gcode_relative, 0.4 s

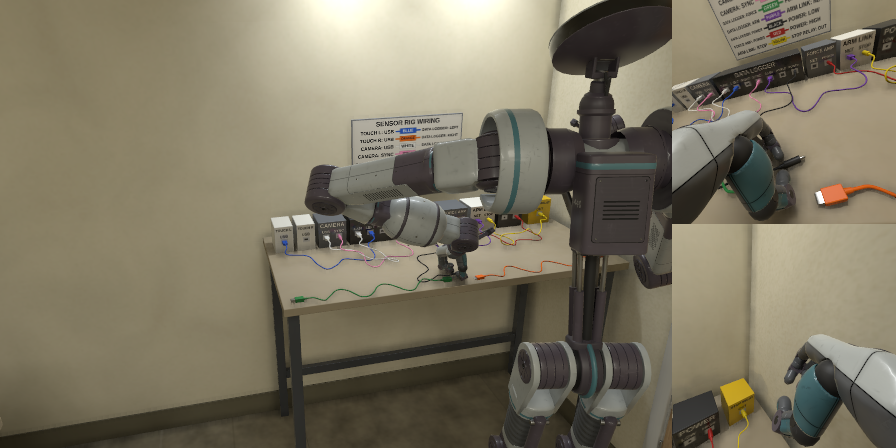R 728 -267 325, 48 20 -85, 74 -62 27, 11, tips 24 36 133, 26 81 135, 9 54 93. L 463 202 -2, 14 -22 -97, -86 -52 -1, 7, tips 25 -39 133, 26 -79 135, 9 -54 92. Base. Camera -1170 530 817, 93 4 -36, 3 -100 -2

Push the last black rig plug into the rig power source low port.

T1 G91 G1 X0.0 Y0.0 Z0.0 A0.0 B0.0 C0.0 S11.0
T2 G91 G1 X-0.3 Y0.1 Z2.8 A0.0 B0.0 C0.0 S0.0
T2 M100 (thumb) -0.3 -5.6 -0.1
T2 M100 (index) 0.8 6.9 0.0
